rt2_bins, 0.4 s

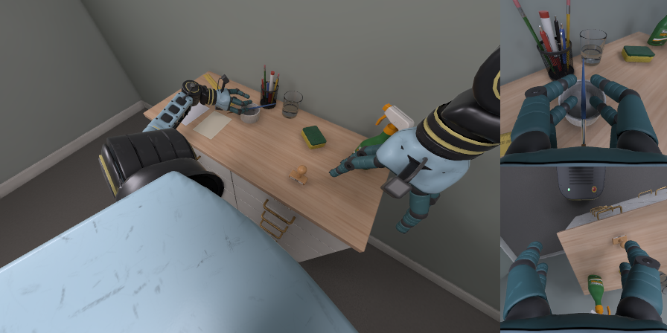R 348 21 262, 0 0 -100, 0 100 0, 112, tips 19 -66 131, 19 66 131, -19 66 131, -19 -66 131. L 467 544 83, 86 -36 -37, -38 -92 1, 18, tips 19 17 131, 19 -17 131, -19 -17 131, -19 17 131. Camera 96 57 544, 34 42 -84, 78 -63 0

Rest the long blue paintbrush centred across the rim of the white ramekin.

0 128 128 128 128 128 128 0 128 128 128 128 128 128 128 128 128 128 128 128 128 129 178 128 128 128 214 128 128 128 128 128 128 128 128 128 128 128 128
